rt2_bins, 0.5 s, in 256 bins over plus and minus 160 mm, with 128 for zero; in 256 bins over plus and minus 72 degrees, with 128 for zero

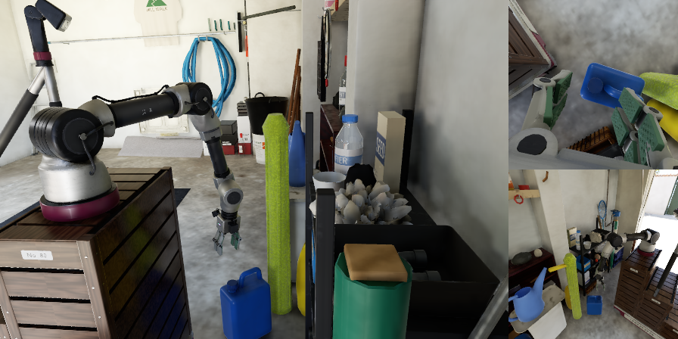R 521 375 475, -15 9 -98, 75 65 -6, 67. Camera 811 -834 1208, -13 94 -31, 99 12 -5

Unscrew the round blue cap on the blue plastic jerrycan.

0 130 125 51 120 117 187 110
